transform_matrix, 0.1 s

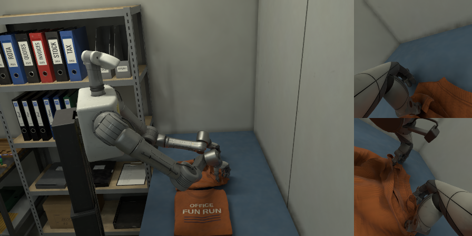R 672 44 32, 0 0 -100, 81 58 0, 49, tips 13 18 134, 25 84 135, 6 84 135, -11 84 131. L 722 260 30, 0 0 -100, -81 -59 0, 50, tips 13 -18 134, 25 -83 135, 7 -84 135, -11 -84 131. Base. Camera 90 -1323 1077, 22 89 -40, 96 -27 -7
right matrix: -0.582 0.813 0.000 0.672 0.813 0.582 0.002 0.044 0.001 0.001 -1.000 0.032; gripper: 0.049; thumb: 0.013 0.018 0.134; index: 0.025 0.084 0.135; middle: 0.006 0.084 0.135; ring: -0.011 0.084 0.131
left matrix: 0.586 -0.810 -0.003 0.722 -0.810 -0.586 0.003 0.260 -0.004 0.001 -1.000 0.030; gripper: 0.050; thumb: 0.013 -0.018 0.134; index: 0.025 -0.083 0.135; middle: 0.007 -0.084 0.135; ring: -0.011 -0.084 0.131
base: 0.000 0.000 0.000

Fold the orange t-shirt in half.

right matrix: -0.607 0.795 -0.002 0.687 0.795 0.607 0.001 0.041 0.002 -0.001 -1.000 0.031; gripper: 0.050; ring: -0.011 0.085 0.131
left matrix: 0.607 -0.795 -0.001 0.736 -0.795 -0.607 0.004 0.257 -0.004 -0.002 -1.000 0.030; index: 0.025 -0.084 0.135
